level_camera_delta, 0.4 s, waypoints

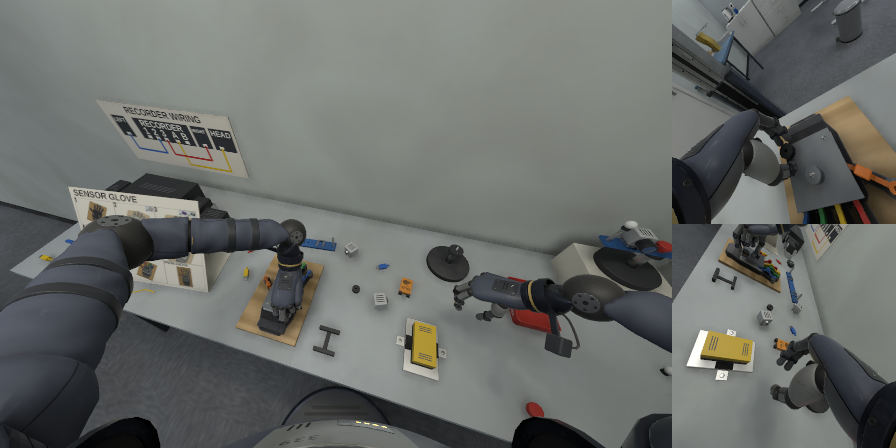R 329 546 211, 0 100 0, -77 1 64, 30, tips 15 24 125, 24 70 125, 7 70 125, -10 40 66, -21 39 60. L -140 622 251, -1 100 0, 13 0 99, 32, tips 15 -24 124, 24 -71 126, 6 -70 125, -10 -42 62, -22 -40 56. Base. Head 0 48. Camera 690, 0 74 67, 100 0 0

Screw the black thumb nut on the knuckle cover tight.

R500500500500500500501t500500500i500499500m500500500r500500500l500501499 L500500500501400499501t500500500i500500500m500500500r500500503l500500501 B500500500
